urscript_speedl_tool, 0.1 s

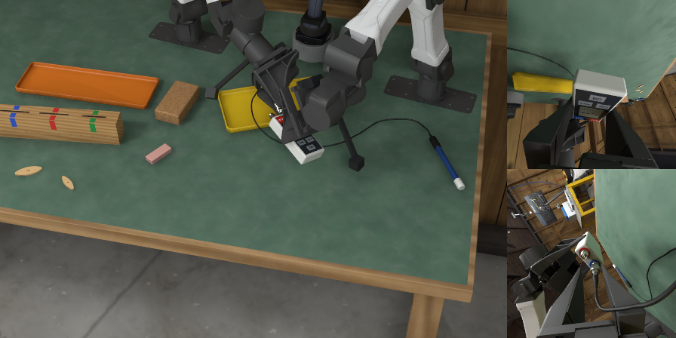R 9 1113 1241, 57 25 -78, 1 95 31, 34. L 43 1134 1174, -59 69 41, -74 -26 -62, 55. Camera 1250, -3 72 69, 100 4 0

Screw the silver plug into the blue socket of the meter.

speedl(in_tool([-0.005, 0.013, 0.011, -0.02, 0.00, -1.53]), a=5) # right
rq_move(168) # right
speedl(in_tool([0.000, 0.000, 0.000, 0.00, 0.00, 0.00]), a=5) # left
rq_move(104) # left
